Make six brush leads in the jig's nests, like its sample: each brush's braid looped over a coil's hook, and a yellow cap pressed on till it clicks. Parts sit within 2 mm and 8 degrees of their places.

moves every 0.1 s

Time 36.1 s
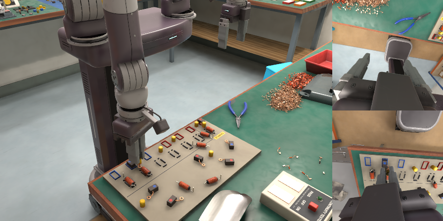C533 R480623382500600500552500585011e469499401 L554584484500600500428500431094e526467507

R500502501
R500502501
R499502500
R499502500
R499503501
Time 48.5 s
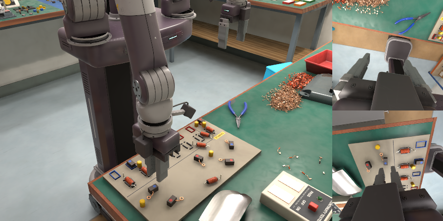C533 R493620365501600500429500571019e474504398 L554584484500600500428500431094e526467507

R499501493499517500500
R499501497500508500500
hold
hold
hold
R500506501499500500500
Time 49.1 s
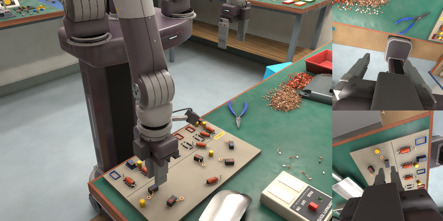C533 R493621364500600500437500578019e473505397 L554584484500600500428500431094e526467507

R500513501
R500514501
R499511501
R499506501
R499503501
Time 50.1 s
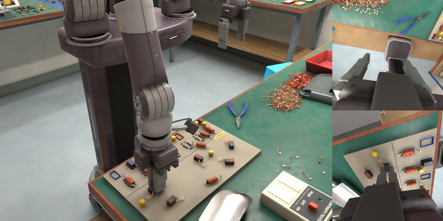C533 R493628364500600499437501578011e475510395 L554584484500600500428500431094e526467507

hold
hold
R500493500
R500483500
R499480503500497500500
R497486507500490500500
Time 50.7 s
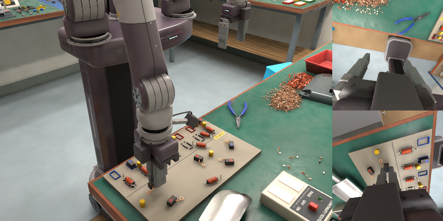C533 R493622364500600499436501577011e474506397 L554584484500600500428500431094e526467507

R495492513500481500500
R494494519500471500500
R493494523500464501500
R491496526500461501500
R491497526501460500500
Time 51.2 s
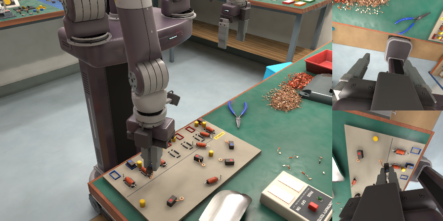C533 R490619374500600499405501533011e473500402 L554584484500600500428500431094e526467507

R491499526501460500500
R491500526500460501500
R491501526500460501500e502494505 Le500501500
R491502525501461500500
R492503524501462500500
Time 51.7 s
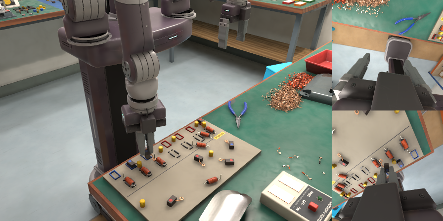C533 R485620387500600500408500460011e473496405 L554584484500600500428500431094e526467507

R493505520500469500500
R495507515500478500500
R497507509500487500500
hold
hold
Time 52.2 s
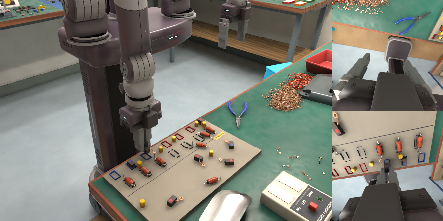C533 R483623394500600500428500431011e474498406 L554584484500600500428500431094e526468507

hold
R499500500
R499502500
R500503500
R500503500
R500503501
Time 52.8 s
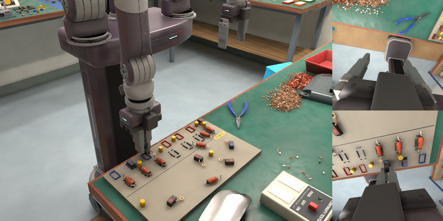C533 R483625393500600500428500431011e474499405 L554584484500600500428500431094e526468507

R499504501
R499505500
R499505500
R500504501
R500502501
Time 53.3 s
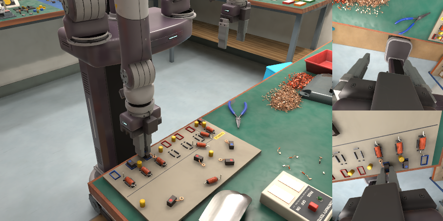C533 R483627393500600500428500431011e475501404 L554584484500600500428500431094e526468507

R499501501
hold
hold
hold
R500499501500500500510
R500499500500500500508
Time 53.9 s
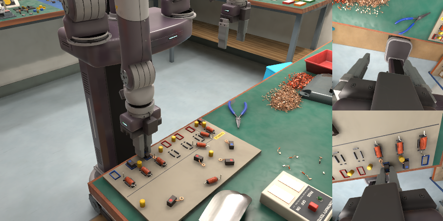C533 R483628393500600500428500431021e475502404 L554584484500600500428500431094e526468507

hold
R499500501
R499494501
R499484501
R506479502500497500500
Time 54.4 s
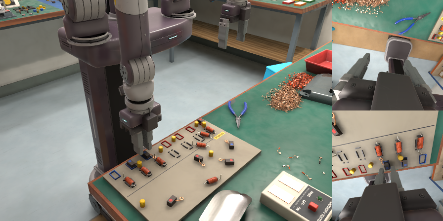C533 R483624393500600500428500431019e474499405 L554584484500600500428500431094e526468507

R519482505500492500500
R535487508500485500500
R550491510500479500500
R559496512500476500500
R563500513500474499500
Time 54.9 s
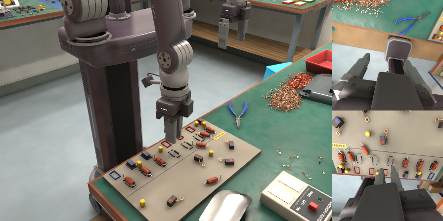C533 R506619398499600499455499411019e485496415 L554584484500600500428500431094e526468507

R556503512500477499500
R543506510500482499500
R526506507500489499500
R511503503
R502500501
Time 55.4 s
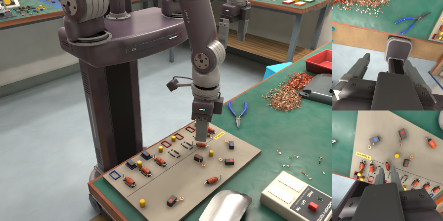C533 R523621402500600499476499403019e495502420 L554584484500600500428500431094e526467507

R500499500
hold
R500504500
R499511500501499500500
R499515500
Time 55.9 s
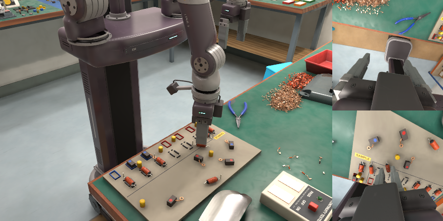C533 R523624402500600500477500403019e496504419 L554584484500600500428500431094e526467507

R499513500
R499508500
R499504501
R500502501
R500500500
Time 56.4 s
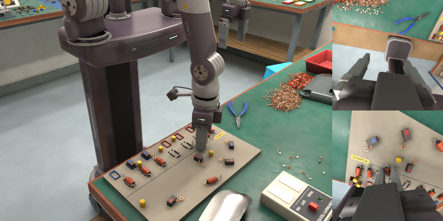C533 R523628402500600500477500403019e497508418 L554584484500600500428500431094e526467507

hold
R499499500
hold
R499499501500500500489
hold
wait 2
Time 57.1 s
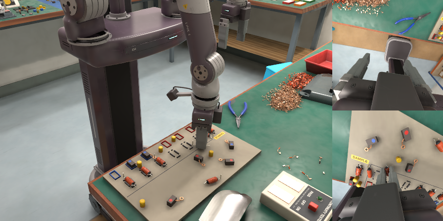C533 R523628402500600500477500403012e497508418 L554584484500600500428500431094e526467507

R499494500
R499483500499500499496
R497480501499505499500
R492485501500513500500
R486493501501522500500
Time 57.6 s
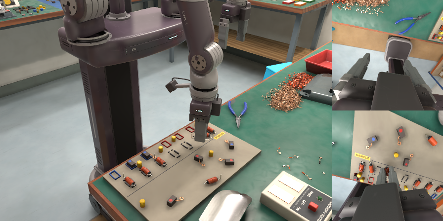C533 R521621402501600499469500405011e494502419 L554584484500600500428500431094e526467507

R481497502501530500500
R481500502500531500500
R483504502500526501500
R489505501500517501500
hold
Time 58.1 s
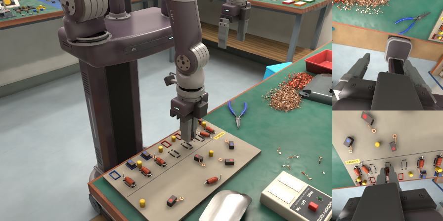C533 R513622403500600500429500430011e491501418 L554584484500600500428500431094e526467507

R499500500500502500500
hold
hold
R499504501
R499508501
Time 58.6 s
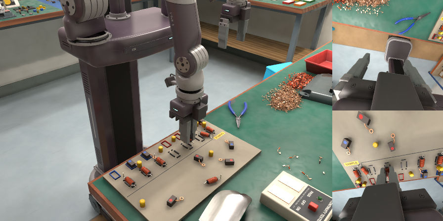C533 R513624403500600500428500431011e492501418 L554584484500600500428500431094e526467507

R499509501
R499507500
R499505500
R499503501
R500502501
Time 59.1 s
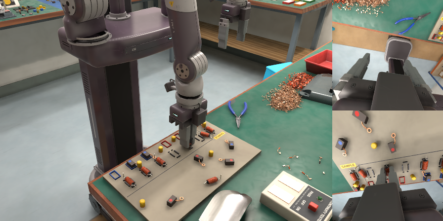C533 R513627403500600500428500431011e493504417 L554584484500600500428500431094e526467507

R500502500
hold
hold
R499499501500500499510
R499499501500500499508
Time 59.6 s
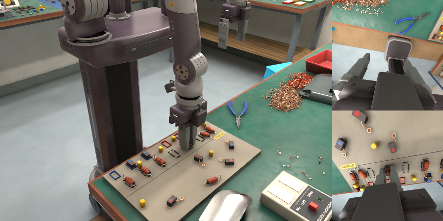C533 R513628403501600500428501431022e493505417 L554584484500600500428500431094e526467507

hold
hold
R500498500
R499489500
R500480501500499500500
R505479507500495500500
